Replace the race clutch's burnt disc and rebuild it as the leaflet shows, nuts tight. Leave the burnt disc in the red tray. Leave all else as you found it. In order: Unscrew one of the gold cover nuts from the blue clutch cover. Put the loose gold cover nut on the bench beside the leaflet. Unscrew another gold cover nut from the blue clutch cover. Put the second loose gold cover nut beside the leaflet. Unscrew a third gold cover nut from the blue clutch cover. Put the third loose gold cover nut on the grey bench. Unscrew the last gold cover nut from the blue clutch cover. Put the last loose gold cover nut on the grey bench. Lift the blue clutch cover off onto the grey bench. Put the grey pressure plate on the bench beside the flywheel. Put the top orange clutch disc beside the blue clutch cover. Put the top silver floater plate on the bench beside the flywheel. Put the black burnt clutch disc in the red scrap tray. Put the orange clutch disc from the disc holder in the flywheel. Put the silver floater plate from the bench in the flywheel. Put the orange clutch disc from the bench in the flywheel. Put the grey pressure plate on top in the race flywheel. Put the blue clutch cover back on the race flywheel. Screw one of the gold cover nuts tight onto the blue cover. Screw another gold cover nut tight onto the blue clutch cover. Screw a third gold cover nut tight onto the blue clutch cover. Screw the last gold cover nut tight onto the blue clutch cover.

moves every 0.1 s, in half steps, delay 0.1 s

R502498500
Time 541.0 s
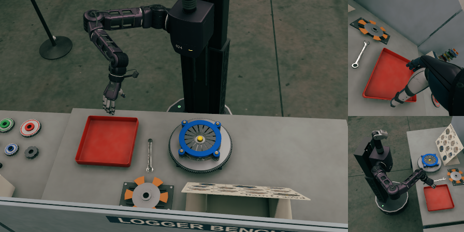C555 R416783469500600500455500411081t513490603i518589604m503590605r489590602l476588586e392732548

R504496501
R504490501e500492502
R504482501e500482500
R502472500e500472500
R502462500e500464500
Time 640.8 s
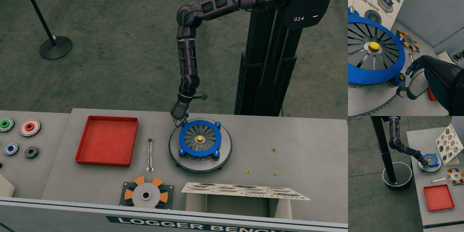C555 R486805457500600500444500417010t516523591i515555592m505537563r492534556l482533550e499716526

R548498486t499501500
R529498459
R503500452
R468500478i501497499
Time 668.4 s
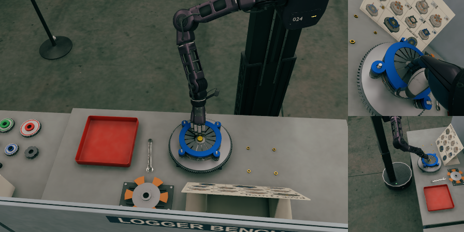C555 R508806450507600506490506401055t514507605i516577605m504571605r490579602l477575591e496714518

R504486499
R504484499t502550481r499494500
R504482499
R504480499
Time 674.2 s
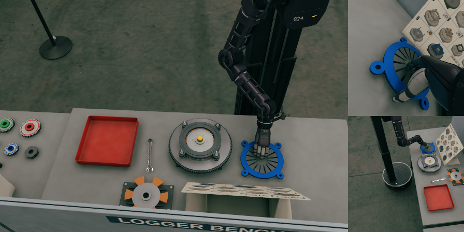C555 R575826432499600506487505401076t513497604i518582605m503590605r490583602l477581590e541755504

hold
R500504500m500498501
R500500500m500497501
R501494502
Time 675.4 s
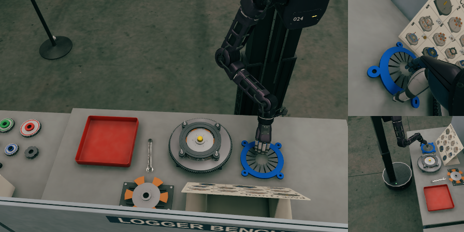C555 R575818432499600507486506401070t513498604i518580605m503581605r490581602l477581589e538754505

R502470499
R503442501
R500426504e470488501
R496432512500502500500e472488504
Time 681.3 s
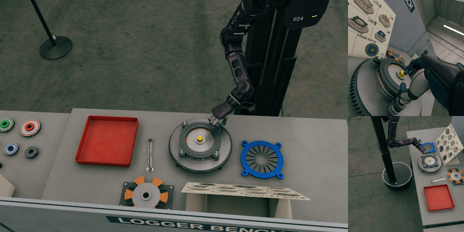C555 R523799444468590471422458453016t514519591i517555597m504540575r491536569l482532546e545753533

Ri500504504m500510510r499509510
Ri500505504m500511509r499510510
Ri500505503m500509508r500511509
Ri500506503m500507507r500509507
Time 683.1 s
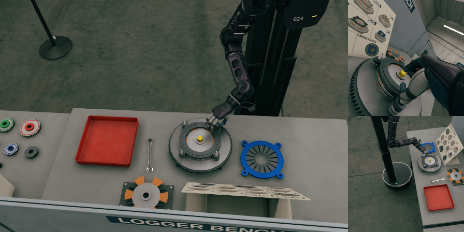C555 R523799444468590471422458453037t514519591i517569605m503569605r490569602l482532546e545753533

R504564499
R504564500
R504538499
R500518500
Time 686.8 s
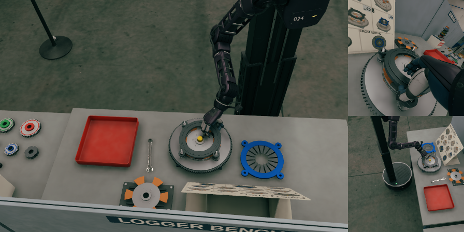C555 R520806442508596473413493451042t514514594i517569605m503569605r490569602l482532546e533749532

Ri500494500m500493500r500494500
Ri501489501m500489502r499487501
Rm500489502r499487501
Ri500490501m500488500r499487500
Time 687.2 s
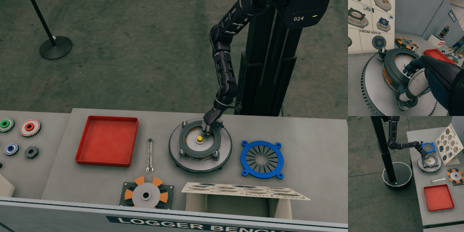C555 R520806442508596472413493451034t514514594i518560606m503560607r489559603l482532546e533749532

Ri499488499m500486497r501486498
Rm501487497
Ri500493499r501493498
Rm501494498r501493497
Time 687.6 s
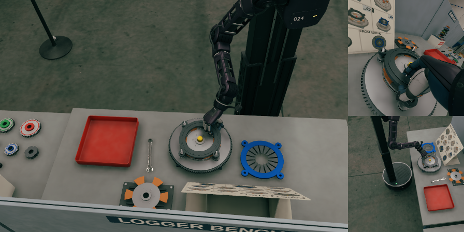C555 R520806442508596472413493451022t514514594i518549606m504547605r489548602l482532546e533749532

Ri501497499m500492497r501490496
Ri500496498m500489495r502488494
Ri500496498m500488493r502486492
Ri499496498m501487492r502486491
Ri499496499m502488491r502486491
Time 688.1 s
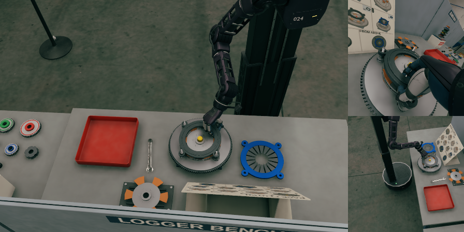C555 R520806442508596472413493451020t514513594i518547605m501544604r490545601l482532546e533749532

R497492497503500497500
R497494497505498492500
R497496497509496486500i500501501m499501500r503501501
R499496496511496483500i501502501m498502501r502502502
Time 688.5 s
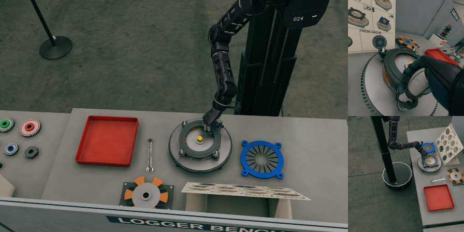C555 R520807442512596474414498450020t515513594i517547605m505543603r487542600l482532546e530747531

R498496494511496483500i501503501m497502501r502503502
R497496493511494483500i501501500m497499500r503501500
R495498493511494483500i501498499m499496499r503499498
R495498493511494483500i500494498m502494497r503496497
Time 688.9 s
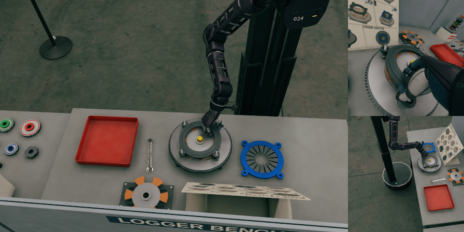C555 R521807442524595482416511447022t515514594i518551606m501546605r490546602l482532546e524744528

R497496493515494484500
R499494492520490486500
R501494491527488486500
R503492490532488483500
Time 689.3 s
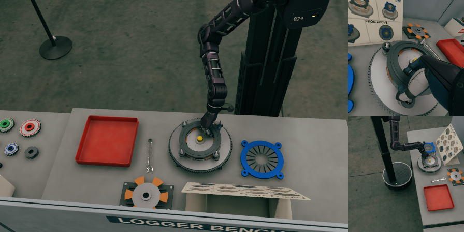C555 R521808442534594493420525445020t515514594i519550606m503544604r492544600l482532546e518741522

R503492492534490483500m501501500r497499501
R506492493534492483500m501500500
R509492495530494482500m502499499r498496500
R509492495523496483500m501496499r499494498e484484457
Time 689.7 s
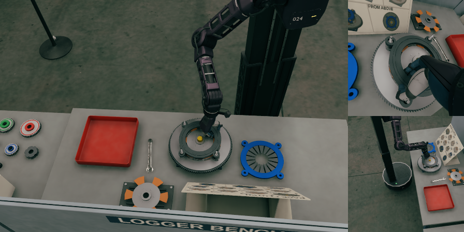C555 R522808442544588515428545448020t515516593i519551606m504546605r489546602l482532546e513738512

R506492500518492487500m500494497r500491496e477476462
R506492504514486492500m499493496r502490494e472470466
R505492509511480496500m499492495e470466471
R502496512506478498500m499493496r504491494e476470481
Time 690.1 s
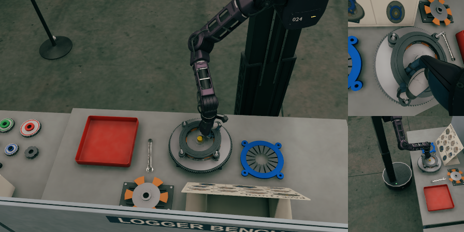C555 R522807442550582528435557450014t514519590i518549606m504543603r488544601l482532546e509734506

R502496512502480499500r503491494
R502498512500484500500m500496498r502493494
R502498510499488503500m502498499r502494495
Rm502500500r502495496
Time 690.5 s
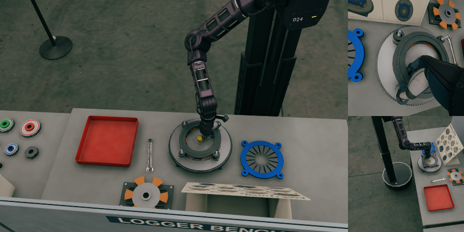C555 R522808443547581535442558443014t515520590i519550606m502542603r490543600l482532546e507731505

Rm502501501r502496498
Rm502503501r500496498
hold
Rt500497502i499494499m500495494r498494496
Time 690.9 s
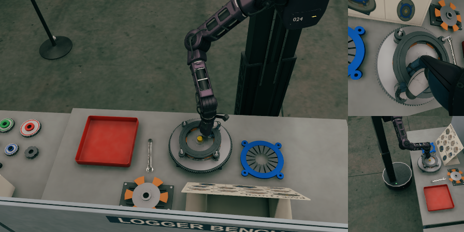C555 R522808444546581535442558442014t515519590i519550606m505543603r492545600l482532546e507731505

Rt502485508i498485493m499494494r499491494
Rt505483509m499492493r500488492
Rt508486508m501490491r502486490
Rt502486505m502491491r502487490
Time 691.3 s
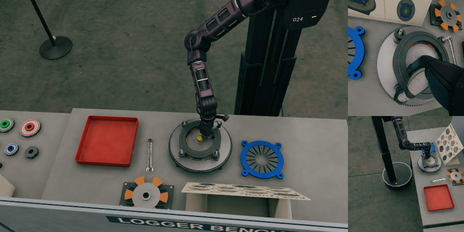C555 R521808444546581536443558442021t518506598i517542602m503539599r491540597l482532546e507731505

Rt496488503i500493497m502493493r502490493
Rt493491502i500493496m501496497r502495497
Rt494494501m500499502r501499501
Rt492498501m500503505r500504504
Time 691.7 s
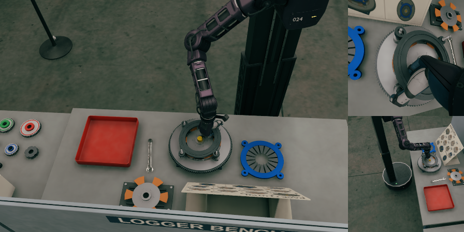C555 R521808444546581536442558442031t517493602i517536599m504535596r490535595l482532546e507731505

Rt490500501m500505506r499509506
Rt488502500m501508507r502513506
Rt490502499m500503501r501506502
Rt493503499m500499498r500498498
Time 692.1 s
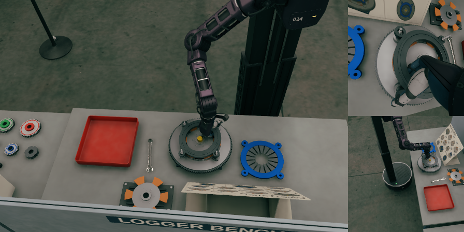C555 R522808444546581536442558443038t510490603i518540601m504541603r491545601l482532546e507731505

Rt498506501r499494496
Rt508492498
Rt514493499i499490495m500499499r500498499
R503494501498500501500t517495499i499488494
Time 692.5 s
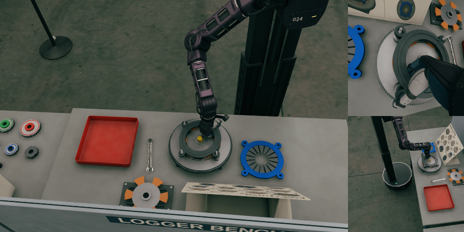C555 R522808444546581536442558442042t514485601i517540601m504539600r490540598l482532546e507731505

R503494501t503493497i500487493
Rt493493497i501486493
Rt490495497i500487492
Rt493498499i500488493
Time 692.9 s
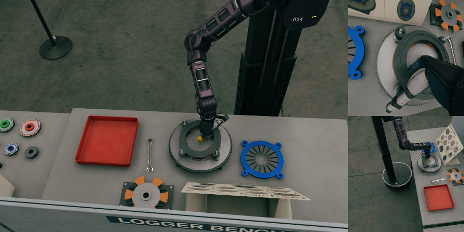C555 R521808444546581536443558442045t516480599i516537600m504539599r490540598l482532546e507731505

Ri499490494
Ri499492494
Rt499498499i499493496
Ri499495496
Ri499496497
Ri499496497
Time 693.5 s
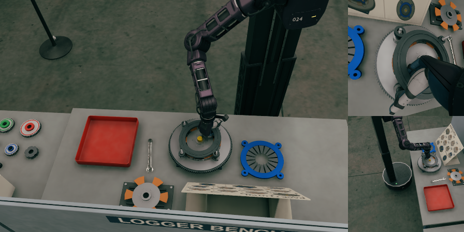C555 R521808444546581536442558443046t511480599i518538600m504539599r490540598l482532546e507731505

R503494503500500500500
R503496501508498493500i500493498
R501498497516496485500i499490497
R502500495522496479500e506500455
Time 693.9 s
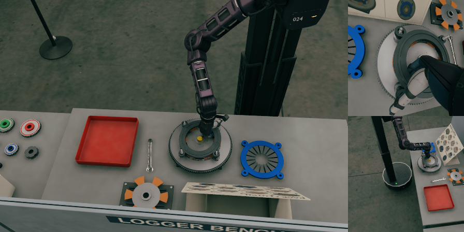C555 R522808445548578539445562444048t511480599i518541602m504539599r490540598l482532546e508732502

R503500497520496479500i498488494
R505496496514496486500i496488493e502494465
Ri497490492m499503501
Ri499492494m499504501
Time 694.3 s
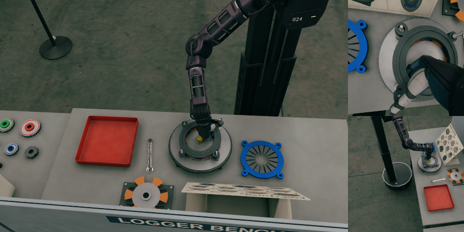C555 R521808444555568548453573451045t511479599i518536600m504537599r490540598l482532546e508732496

Ri499496495m498505501
Ri500498497m499506502
Rt502508504i499500499
Rt502518506i499501501m501505503
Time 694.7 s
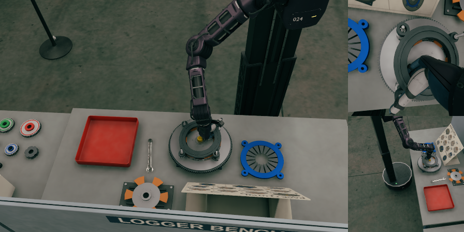C555 R522808444555567549454574451047t511479599i519537599m503539599r490540598l482532546e508731496

Rt501526506i499500502m501504503
Rt500525503i499497500m502502502
Rt501520500i499494499m502500501r500497498
Rt501513499i499490496m501499500r501495497
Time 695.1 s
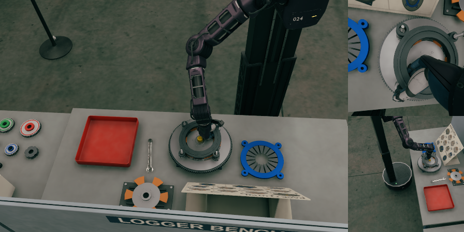C555 R522808444555568549453574451024t512505605i517542602m504540601r490542599l482532546e508731496

Rt501518498i500487494m500498498r501494496
Rt501523496i500484491m499497497r501493495
Rt502529494m499497495r501492494
Rt503533492i499486491r501491493
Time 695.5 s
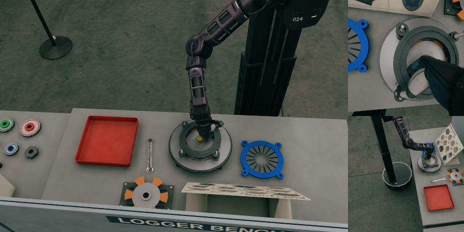C555 R522808444556567549454574451019t512508604i517540602m505539600r490541598l482532546e508731496

R503498501t503535492
Rt503532494i498486491m500496494r500490492
hold
hold
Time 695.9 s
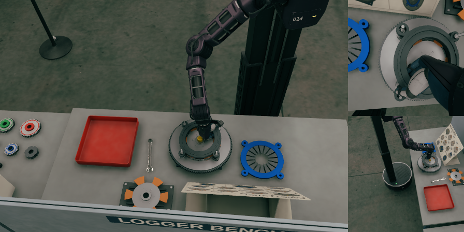C555 R522808444556566549455575451018t512510604i518541602m504540600r492542598l482532546e508731496

R502500499495500508500
R504500499491500514500
R504498499488500520500
R504496499488498520500t501507499i498496498m499498499r501497499
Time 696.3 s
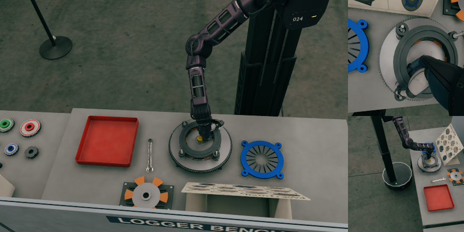C555 R522808444554569548452572451019t512509605i519541602m504540600r490542598l482532546e508731497

R504494499486498520500t502509500i498493497m499496498r501494498
R502494499488498520500t502510501i498490495m500493496r501491497
R503494501491500514500t503515501i499484492m502491493r501487493
Rt504520500i500483490m503488490r502485490
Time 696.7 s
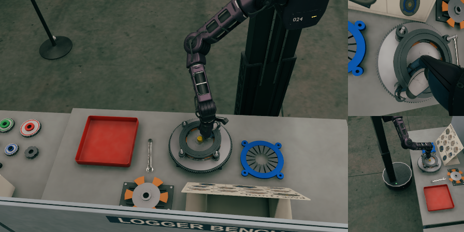C555 R522808444546577544445563446025t511506605i517545603m502542602r490544601l482532546e506730500

Rt505525500i500483490m503488490r502485490
hold
Ri501492497m502497495r500496495
R503492501495500508500i500488495m501496494
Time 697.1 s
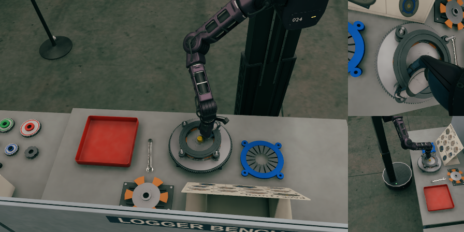C555 R522808444546578543444563446024t511505606i516543602m503541602r489543600l482532546e506730500

R503492501492500512500m501495494r502495495
R502492499491500514500m500492492r502489493
R503490497489498517500i496483492m500488490r502484490
R505488496489498517500t503524498i496483490m499486489
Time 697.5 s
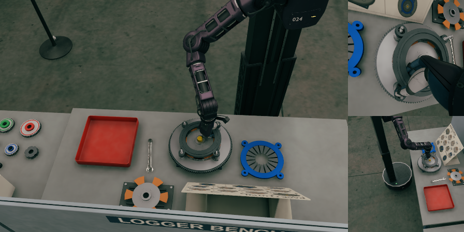C555 R521808445544580541442560445025t512507606i520546604m505543602r490547601l482532546e506729501

R506486498491498514500
R506486498492498512500
R504486499i499493498m500495496r499492496
Rt506524498i499490496m500491493r500486492
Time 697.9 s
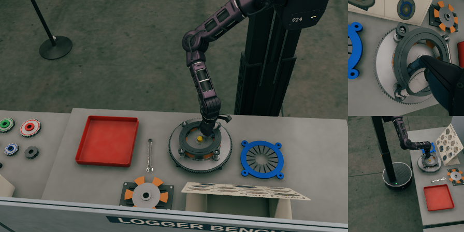C555 R522808444540583539440556443024t510506606i518543602m504543602r491547601l482532546e505729502

Ri499488496m501489491r502483490
Rt507523499i499485494m501485489r504483490
Rt507523498i500483492m502484488r506486492
R500488500499500509500t504524498i500482490
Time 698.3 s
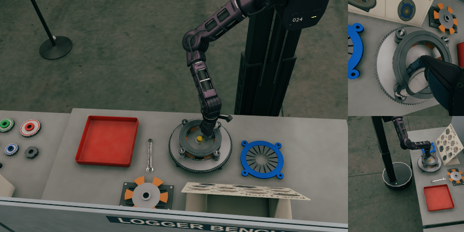C555 R522807444539583538440555442025t512506606i515546604m503543602r488544600l482532546e505729502

R502488499
R503486497499500509500
R504486499499500509500
R504486499500498511500
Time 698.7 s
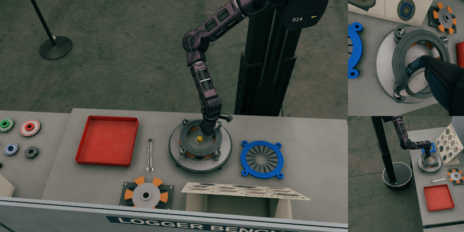C555 R522807444539583540439556444025t513505606i519543602m503542602r492544601l482532546e505729501

R502486499502498510500e494486490
Re492486490
R502488499
hold
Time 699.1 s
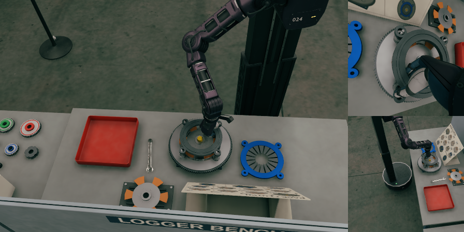C555 R522806444537583542438556445025t513505606i519543602m503541602r492544601l482532546e505728499

hold
hold
R503486501
R503484501
R503480501
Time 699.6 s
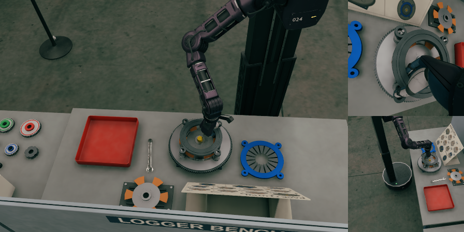C555 R522805444538583542438556445025t513504606i519543602m503542602r492544601l482532546e504727499

R503480501e488480496
R504478499e485474493
R504478499e485474493
R504478499
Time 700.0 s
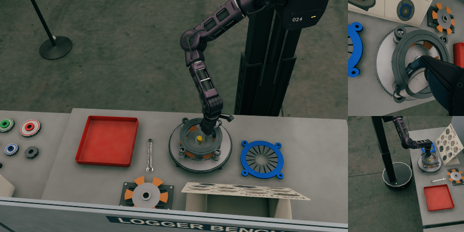C555 R522804444537582542438556445025t513505606i519543602m503541602r492544601l482532546e503725498

R503478501
R503476501
R500478500
R500484500
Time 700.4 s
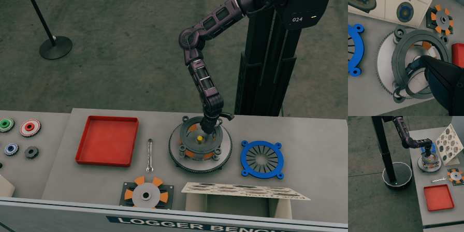C555 R522801444537583542438556445025t512504606i519542602m503541602r492543601l482532546e501722498

R497482499
hold
hold
hold
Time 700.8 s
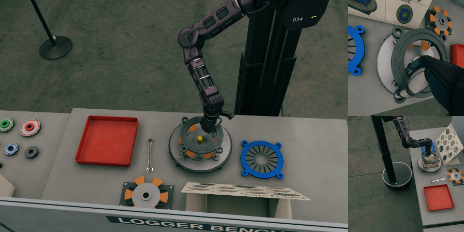C555 R522799444537583542438556445025t511504606i519542602m503541602r492543600l482532546e501721498

R502484499
R502476499495500508500
R500470500493500509500
R501470502e489476498
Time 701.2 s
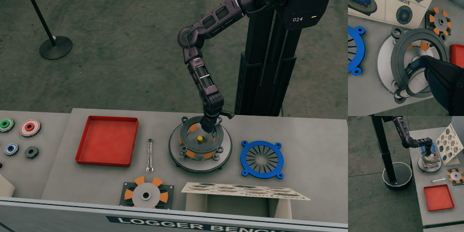C555 R522798444536583542438555444025t511504606i519542602m503541602r492543600l482532546e500720498

R500470500e488474492
R500472500e488472490
R502480499e491480493
Re494486496
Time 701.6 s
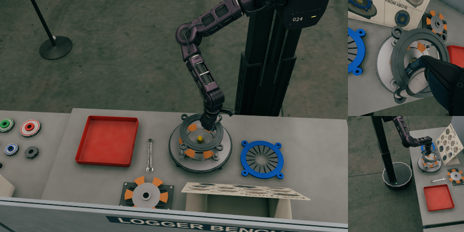C555 R522794444536584541438554444025t511504606i519542602m503541602r492543600l482532546e498715497

hold
hold
R501490502497500508500
hold
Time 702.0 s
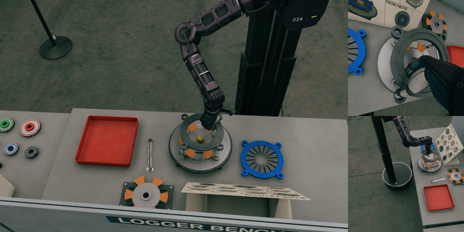C555 R522794444536584541438555444025t511504606i519542602m503541602r492543600l482532546e498715497

R506488504
R513486512495500504500
R521482520494500502500
R524480523494502502500
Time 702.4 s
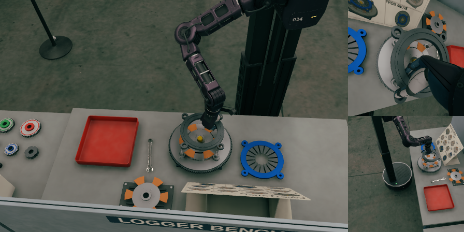C555 R523793445536584541438554444025t511504606i519542602m503541602r492543600l482532546e497715497

R534484532496496501500
R545492545497486503500
R554498557498478505500
R558500561498476505500
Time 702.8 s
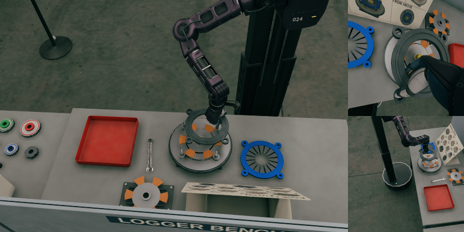C555 R530792452536583543442556441025t512504606i519542602m503541602r492543600l482532546e496712500

R558502563498476505500
R558502563498476505500
R558502563498476505500
R558500561498474505500
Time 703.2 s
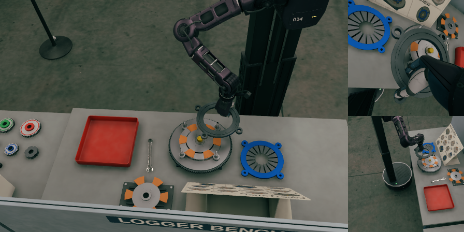C555 R541794464528583549452556433025t511504606i519542602m503541602r492543600l482532546e497715503

R560502563497474503500
R558502563495476504500
R558502563495476504500
R558502563496476506500
